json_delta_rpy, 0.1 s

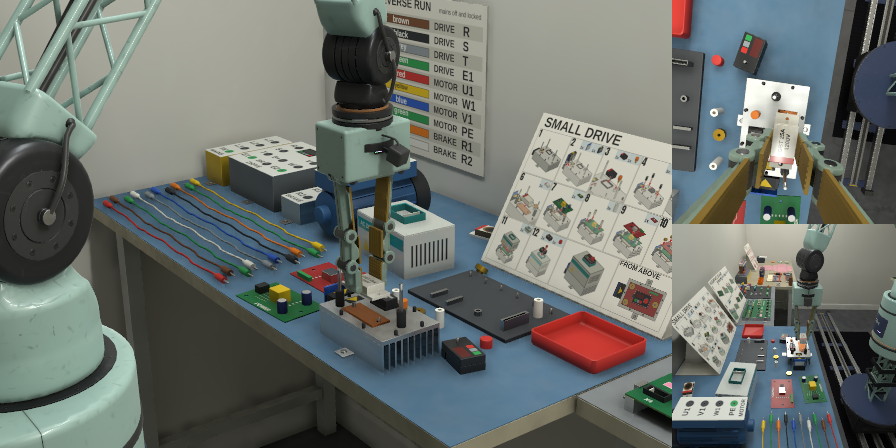R 622 200 125, 0 -1 -100, -100 1 0, 33. Base. Camera -235 -977 734, 53 78 -34, 82 -57 -3

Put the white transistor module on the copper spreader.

{"arm": {"position": {"x": 0.5, "y": -0.3, "z": -7.7}, "grip": 0.14}}
